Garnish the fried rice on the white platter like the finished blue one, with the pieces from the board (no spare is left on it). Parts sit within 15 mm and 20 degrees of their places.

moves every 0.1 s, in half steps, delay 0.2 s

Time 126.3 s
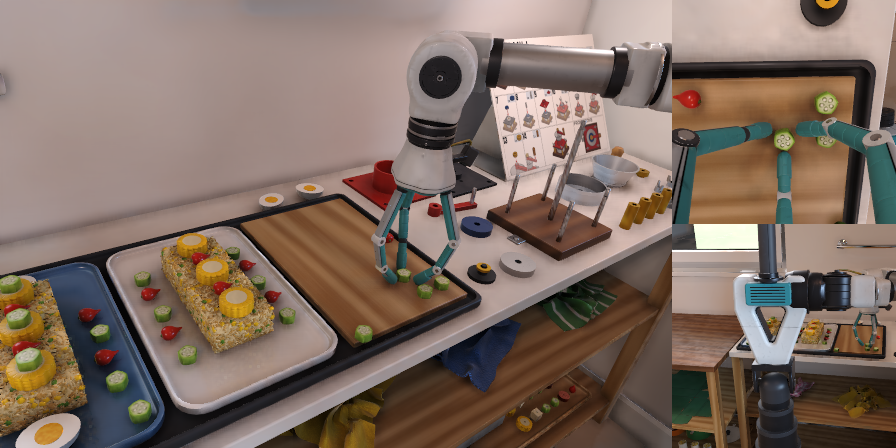C531 R534607401500600500507500400027t500480700i517510700m483510700e620527385

Rt500504500i496497500m504498500
Rt500503499i496498499m504498499
hold
R500486498
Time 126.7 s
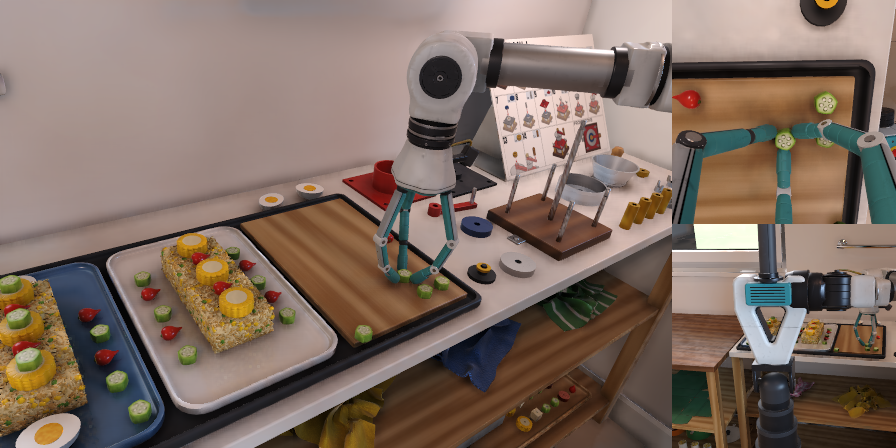C531 R534607401500600500507500400018t500485700i514508700m486508700e620527385

R500464498
R483446488500496500500
R457442471500492500500i497498499e468486517
R423446452500484500500
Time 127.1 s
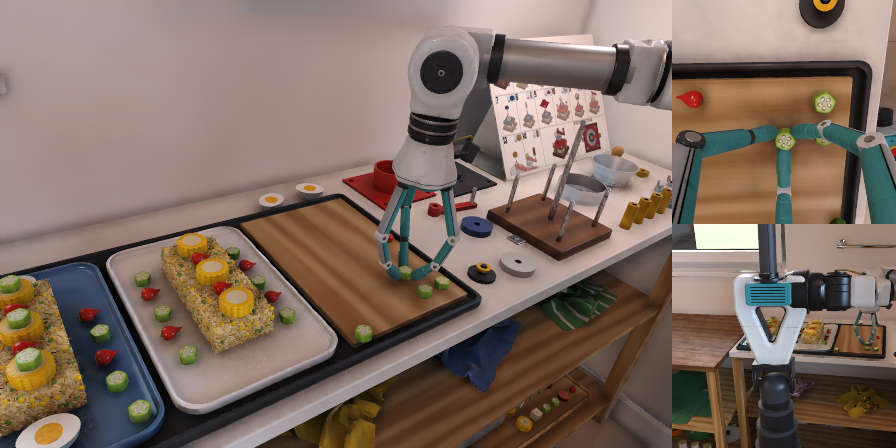C531 R534605401500600500507500400017t500486699i513508699m487507699e620527385

R394452437500480500500
R379456427500476500500
R371460422500476500500
R368466420500476500500
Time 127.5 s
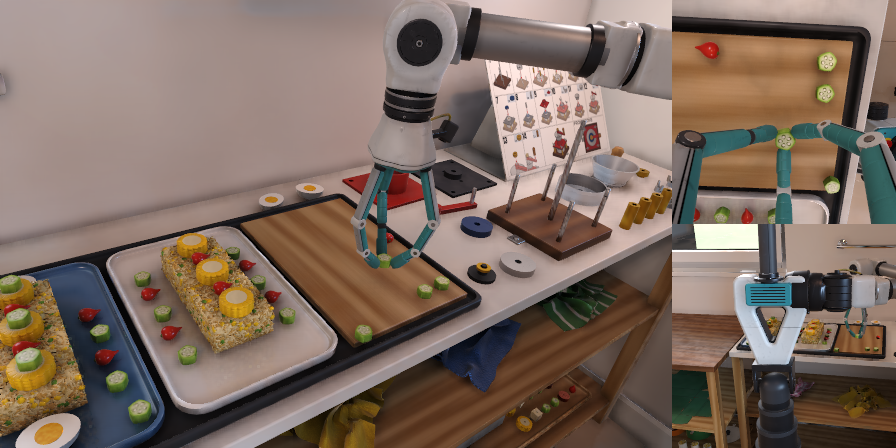C531 R522597394500600500515500401017t500486699i513507699m487507699e612525388

R368472418500476500500e361500524
R366480418500476500500e356498515
R366486418500476500500
R375494423502476500500
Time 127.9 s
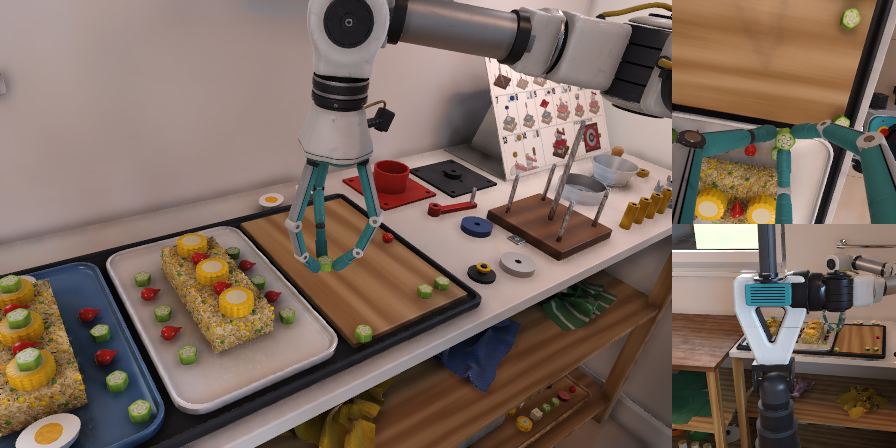C531 R501592382500600499528499404017t500486699i513507699m487507699e591526394

R392500432502480502500
R423508450502484502500
R457518471500492502500
R481520486
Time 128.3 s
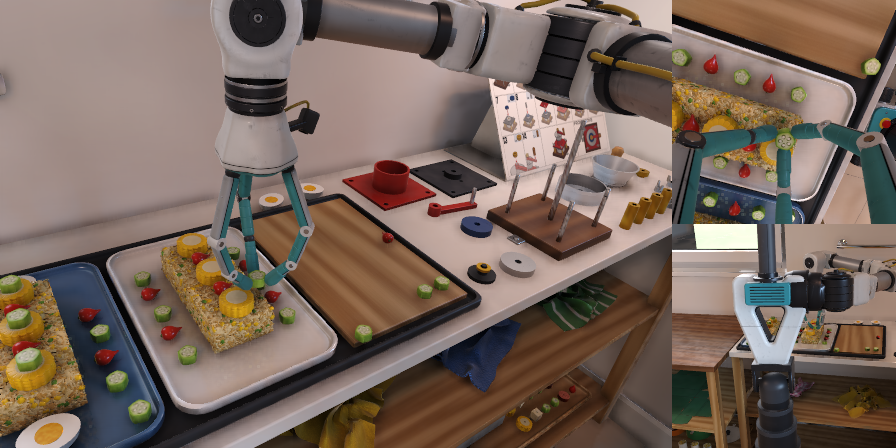C531 R482591371501600500539500408017t500486699i513507699m487507699e568526394

hold
R500506498
hold
hold
